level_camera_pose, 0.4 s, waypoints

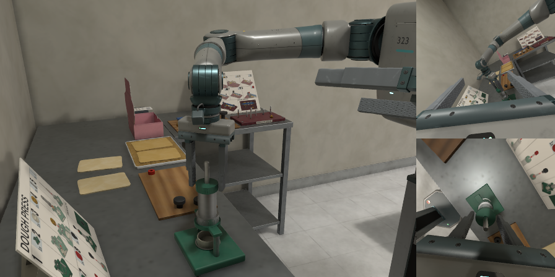R -8 381 762, -1 100 0, -94 -1 34, 68. L 220 106 524, -61 7 79, 73 44 53, 128. Base. Camera 583, 0 33 95, 100 1 0
R498595440499600500406499534068 L555527381439507579573544553128 B500500500

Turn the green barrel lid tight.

R498596440500600501406499534028 B500499500
